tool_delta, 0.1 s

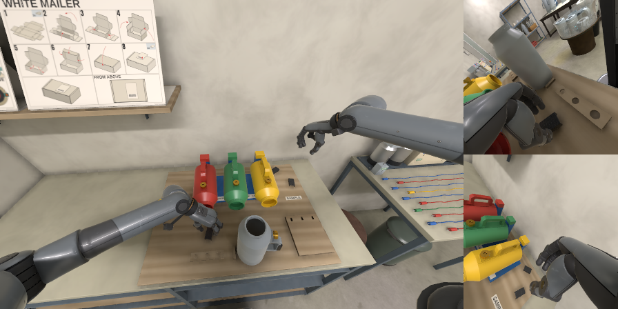R 297 389 484, -1 100 0, -50 0 87, 32, tips 17 23 124, 26 71 124, 6 71 125, -13 40 67. L -97 664 285, 0 100 0, -99 0 13, 41, tips 17 -18 123, 26 -75 125, 6 -76 124, -13 -40 67. Base. Head -5 41. Camera 724, 0 66 75, 100 0 0

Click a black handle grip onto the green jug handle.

R500500500500500500499t501500500i500500500m500500500r500500500 L500500512500500501499t500499500i500500500m500500500r501500500 B500500500 E500500
